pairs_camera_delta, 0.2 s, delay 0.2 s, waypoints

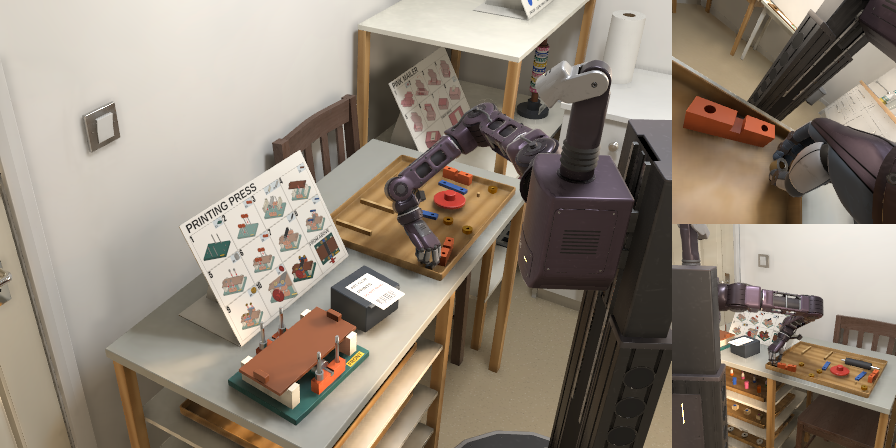R 227 97 1918, 0 84 55, 67 41 -62, 10, tips 13 28 104, 20 50 105, 5 50 105, -8 34 53, -17 33 48. Base. Camera 1153, 0 -84 -55

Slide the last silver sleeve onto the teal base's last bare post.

position x=-1 y=-15 z=-11 grip=-10 thumb thumb_x=+1 thumb_y=+10 thumb_z=-3 index index_x=-1 index_y=-6 index_z=-2 middle middle_x=+0 middle_y=-5 middle_z=-2 ring ring_x=+0 ring_y=+0 ring_z=-2 little little_x=+0 little_y=+0 little_z=-1 | base forward=-1 left=+0 turn_left=+0.0
